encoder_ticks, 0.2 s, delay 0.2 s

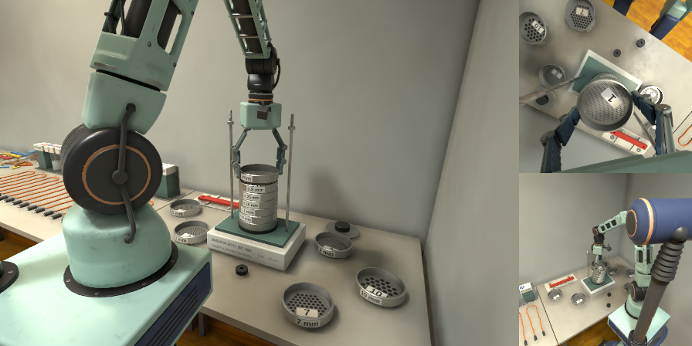R joints 35 19 33 111 -12 54 -36, 459 -54 232, 0 1 -100, -62 78 1, 108. Torso joints 344. Base. Camera -240 -299 465, 90 31 -31, 33 -94 2
2448,2260,2419,3309,1915,2663,1642,108,344,0,0,2048

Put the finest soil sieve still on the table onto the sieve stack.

2445,2266,2417,3314,1910,2653,1646,95,345,0,0,2048
